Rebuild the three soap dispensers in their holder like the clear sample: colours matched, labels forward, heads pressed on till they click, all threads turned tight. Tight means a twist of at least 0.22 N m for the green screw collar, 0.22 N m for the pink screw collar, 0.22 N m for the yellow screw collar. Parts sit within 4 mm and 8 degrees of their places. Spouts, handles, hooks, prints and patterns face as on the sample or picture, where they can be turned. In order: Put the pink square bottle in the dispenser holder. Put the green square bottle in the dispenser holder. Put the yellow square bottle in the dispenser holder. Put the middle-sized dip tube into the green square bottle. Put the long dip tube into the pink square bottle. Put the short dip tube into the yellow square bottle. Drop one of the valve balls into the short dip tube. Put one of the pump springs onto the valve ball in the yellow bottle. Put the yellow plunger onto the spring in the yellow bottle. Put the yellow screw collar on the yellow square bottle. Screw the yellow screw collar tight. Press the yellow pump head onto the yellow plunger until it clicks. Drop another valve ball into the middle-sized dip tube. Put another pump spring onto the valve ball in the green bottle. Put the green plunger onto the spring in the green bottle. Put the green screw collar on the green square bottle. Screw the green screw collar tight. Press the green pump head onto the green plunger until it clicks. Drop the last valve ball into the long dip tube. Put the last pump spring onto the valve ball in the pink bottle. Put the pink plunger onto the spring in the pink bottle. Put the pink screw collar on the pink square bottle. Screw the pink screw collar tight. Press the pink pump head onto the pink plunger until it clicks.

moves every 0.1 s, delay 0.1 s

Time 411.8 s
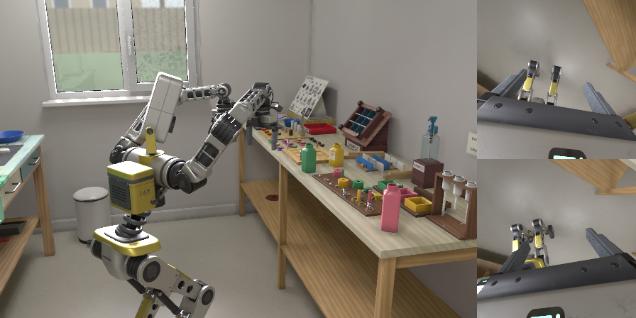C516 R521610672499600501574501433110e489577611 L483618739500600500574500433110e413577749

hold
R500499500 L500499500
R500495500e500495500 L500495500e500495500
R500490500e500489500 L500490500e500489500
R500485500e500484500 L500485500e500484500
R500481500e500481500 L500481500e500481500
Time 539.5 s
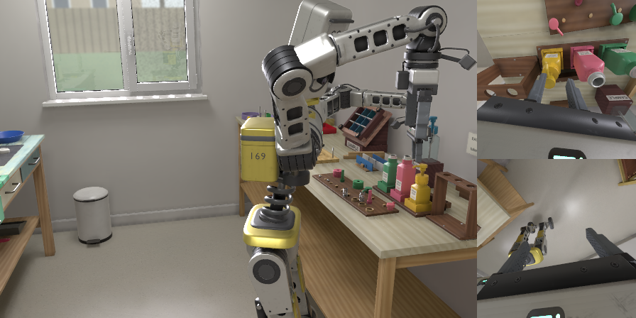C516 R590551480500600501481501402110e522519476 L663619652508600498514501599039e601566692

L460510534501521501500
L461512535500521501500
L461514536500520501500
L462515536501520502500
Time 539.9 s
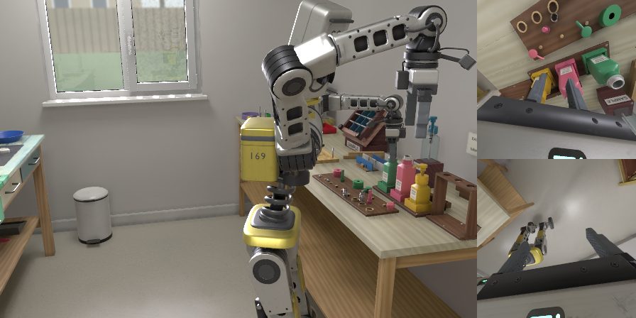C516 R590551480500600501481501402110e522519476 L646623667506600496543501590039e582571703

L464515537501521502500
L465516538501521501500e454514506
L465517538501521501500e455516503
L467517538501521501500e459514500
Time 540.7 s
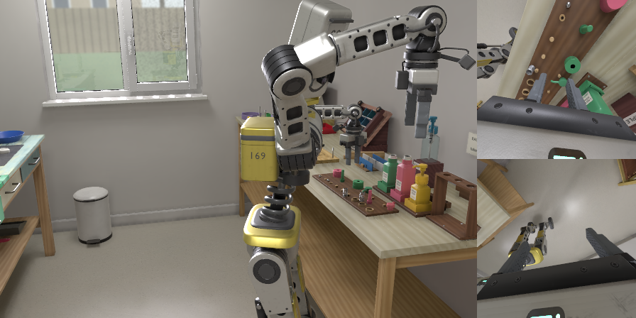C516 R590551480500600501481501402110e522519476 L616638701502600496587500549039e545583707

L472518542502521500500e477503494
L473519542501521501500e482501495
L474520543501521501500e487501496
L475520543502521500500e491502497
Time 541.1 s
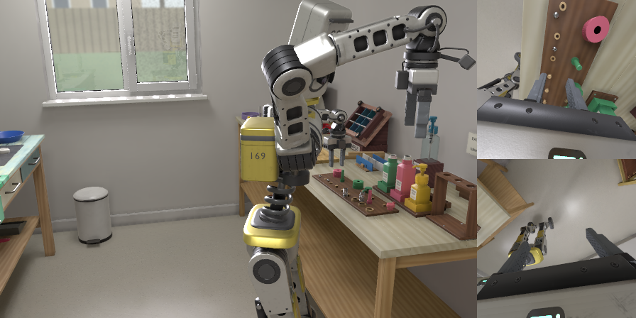C516 R590551480500600501481501402110e522519476 L604646719500600497598500520039e534584705

L476521543502521500500e495503498
L478521541502520500500
L484519532501516500500
L490515521501511500500
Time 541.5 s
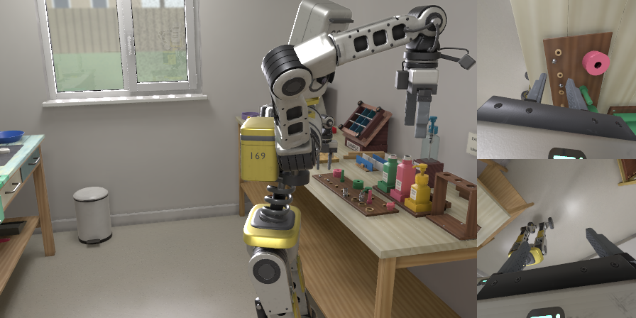C516 R590551481500600501481501402110e522519476 L594655737500600500600500490039e532585704

L496508510501506500500
hold
hold
hold
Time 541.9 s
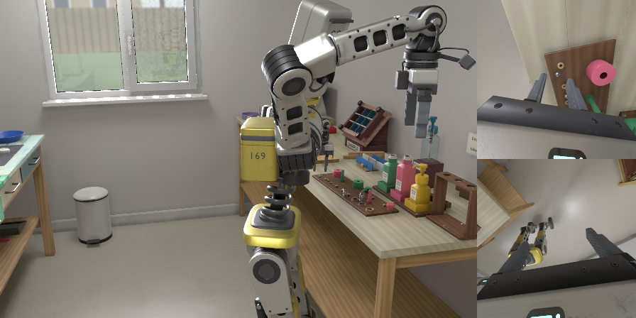C516 R590551480500600501481501402110e522519476 L592658741500600500599500483039e533585704

hold
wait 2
L501510500500500500485
L502519499
L502519499e504506500
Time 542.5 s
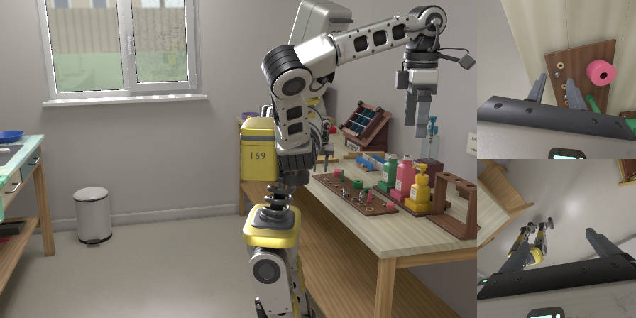C516 R590551480500600501481501402110e522519476 L592659741500600500599500483030e533585704

L500513500e503506500
L500507500
hold
L500500500
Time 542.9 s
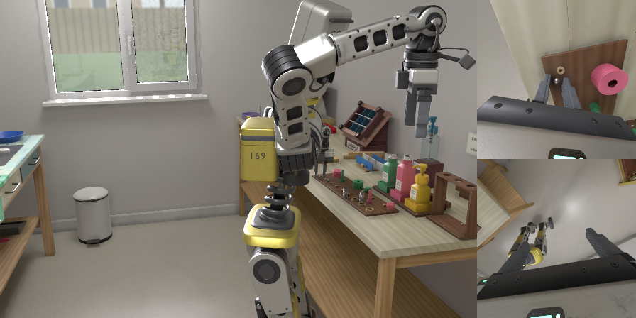C516 R590551480500600501481501402110e522519476 L592666741500600500599500483024e535587704

hold
L500500500500500500486
L500500500
hold
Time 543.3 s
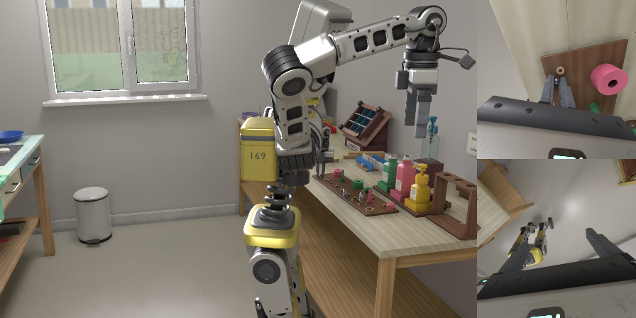C516 R590551480500600501481501402110e522519476 L593666741500600500599500483011e535587704

L500500500500500500497
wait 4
L500491500
L502482498
L511474492
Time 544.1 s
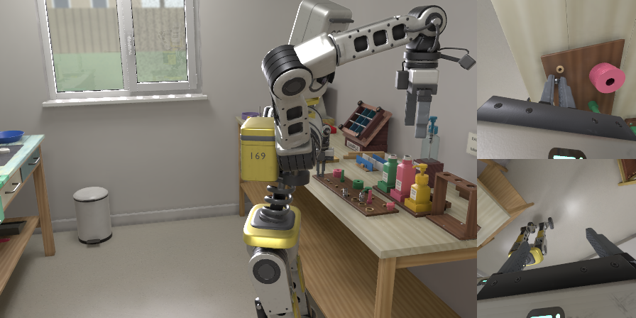C516 R590551481500600501481501402110e522519476 L593663741500600500599500483010e535587704

L521469487e505496502
L530468482
L534470479
L536473476
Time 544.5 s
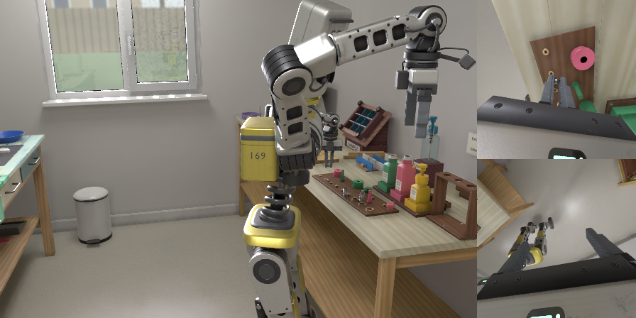C516 R590551481500600501481501402110e522519476 L603650734500600500599500483010e536584705

L537475476e524496505
L537476476
L538477476
L538478475
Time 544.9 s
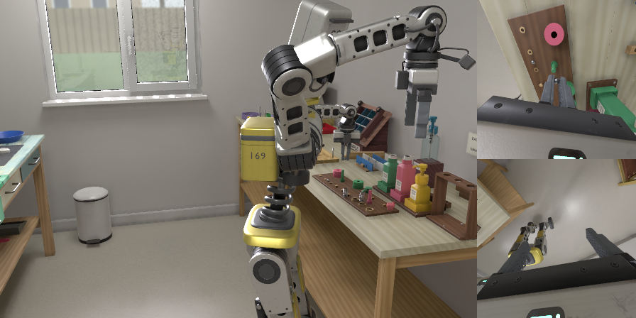C516 R590551481500600501481501402110e522519476 L618639724500600500599500483010e547581707

L538478475
L538479476
L539480475499500499500
L539481474
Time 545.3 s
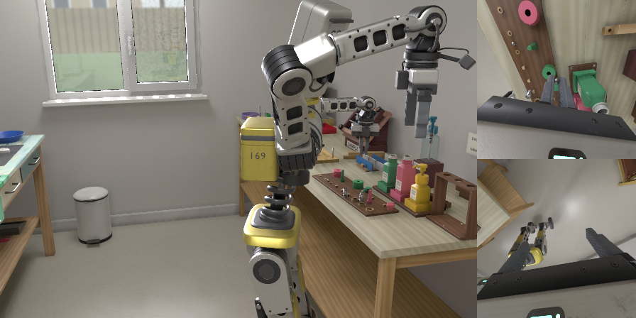C516 R590551480500600501481501402110e522519476 L635630713500600500599500483010e561577708

L539482475
L539484475
L537486476
L529492481
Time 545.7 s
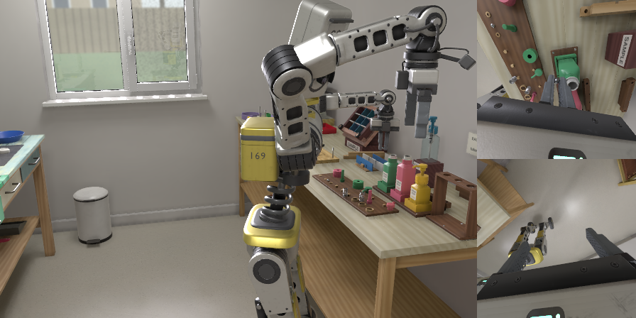C516 R590551480500600501481501402110e522519476 L652622702500600500599500483010e578573705

L520499487
L510501494
hold
hold
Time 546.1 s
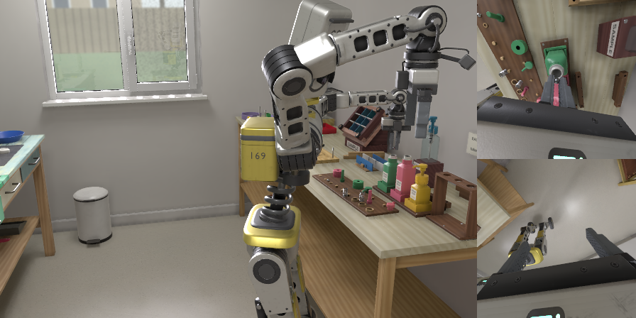C516 R590551480500600501481501402110e522519476 L659621697500600500599500483010e587571701

hold
L500500500
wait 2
L500507500
L500514500
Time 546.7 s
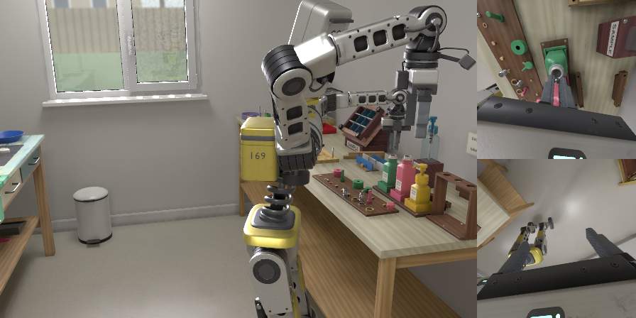C516 R590551480500600501481501402110e522519476 L659621697500600500599499483010e587571701

L500515500e500499499
L500512500
hold
L500502500
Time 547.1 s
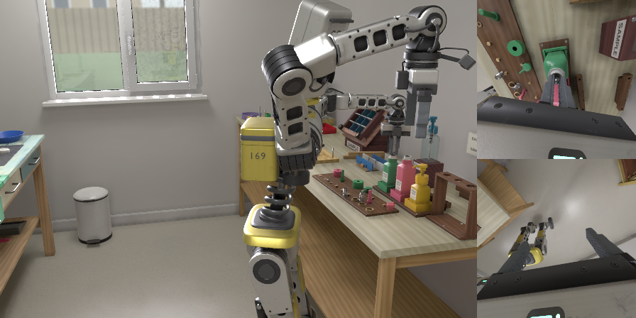C516 R590551480500600501481501402110e522519476 L659627697500600500599500483010e587571701

hold
hold
L500500500501500500525
hold
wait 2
